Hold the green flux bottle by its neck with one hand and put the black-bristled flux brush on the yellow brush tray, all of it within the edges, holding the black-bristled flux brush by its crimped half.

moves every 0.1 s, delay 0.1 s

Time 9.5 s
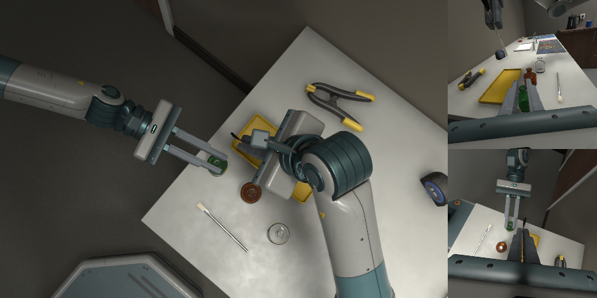C580 R510702289464590526546493588005e553684200 L499733283588526460458500409019e367673315

R527539504493506476500
R525542504493506476500
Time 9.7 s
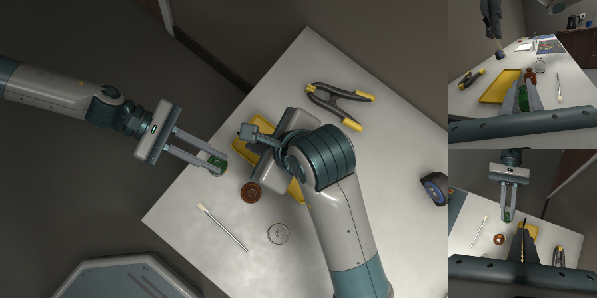C580 R514707290477594523548490587005e553681201 L499733283588526460458500409019e367673315

R523544504492505475500
R521544504492505475500e489488515
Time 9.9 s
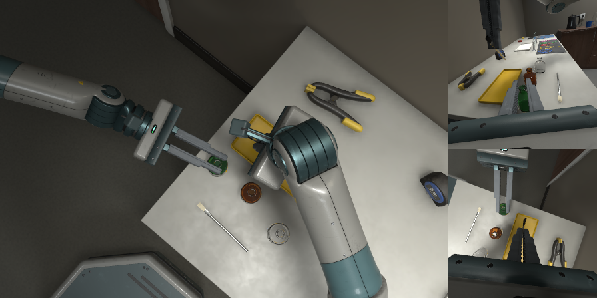C580 R518714291489597520549488586005e552679202 L499733283588526460458500409019e367673315

R518543503492505475500e486488518
R516542502493506476500
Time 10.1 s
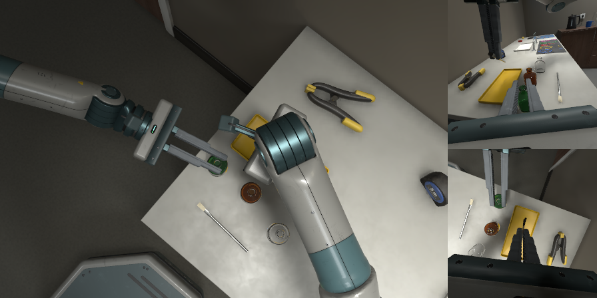C580 R521721292503599516549485586005e550679205 L499733283588526460458500409019e367673315

R512539501493506476500
R509535500493506476500
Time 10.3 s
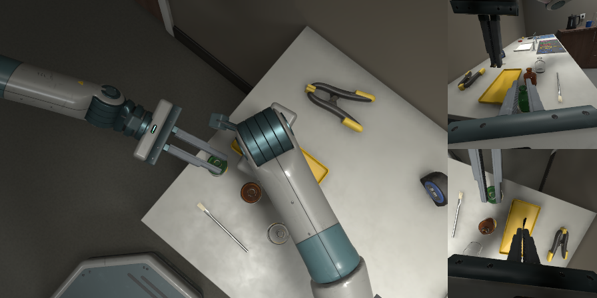C580 R524728292516598512550482585005e548677207 L499733283588526460458500409019e367673315

R505529500494505479500e474499524
R503523499495504483500e478494521
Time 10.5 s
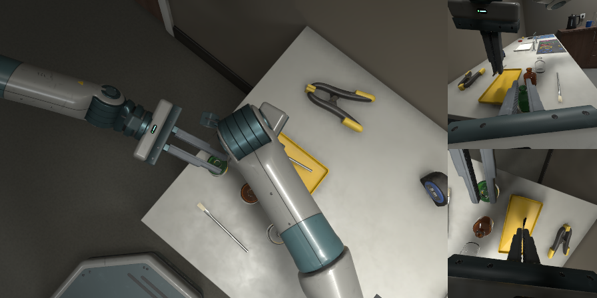C580 R525734293528596507550479584005e544677211 L499733283588526460458500409019e367673315

R502514499497502488500e485493514
Re491494509
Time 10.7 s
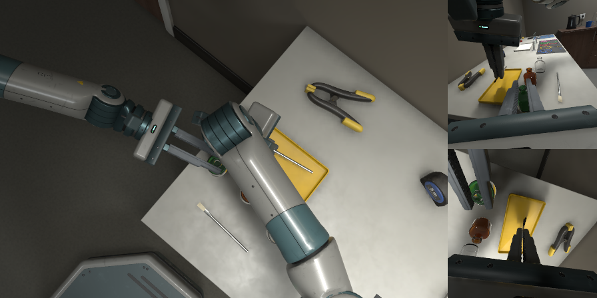C580 R525737293537593504550477584005e541676214 L499733284588526460458500409019e367673315

hold
R500500498
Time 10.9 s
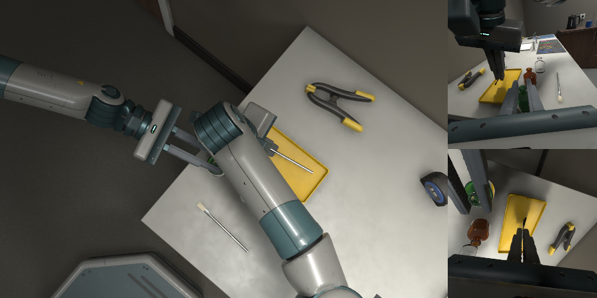C580 R526738293541591503549475584005e539675216 L499733284588526460458500409019e367673315

hold
hold
R499510499500500501500
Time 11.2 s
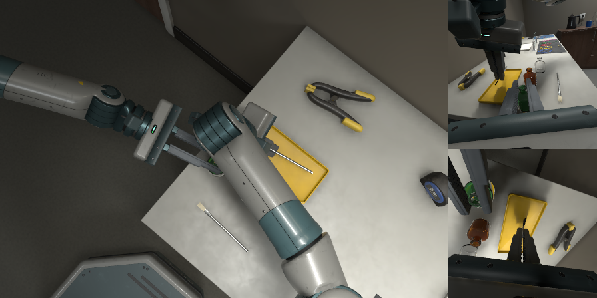C580 R526739293541591503549475584005e539675216 L499733283588526460458500409019e367673315

R499519499
R499523498
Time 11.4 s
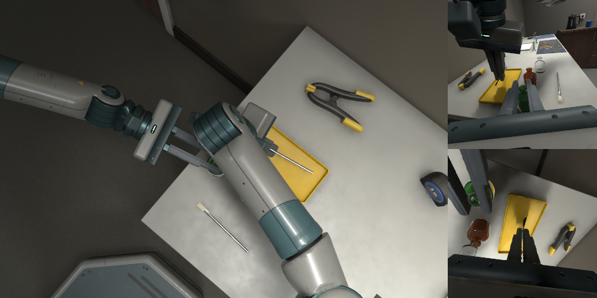C580 R526740293541591503549475584005e539675216 L499733283588526460458500409019e367673315

R499519498
R500512498
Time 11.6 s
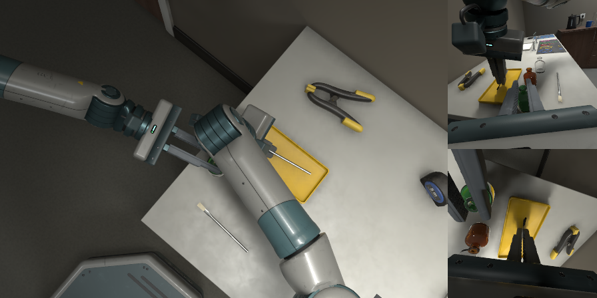C580 R525744293540591503549476584005e538677216 L499733283588526460458500409019e367673315

R500507499
hold
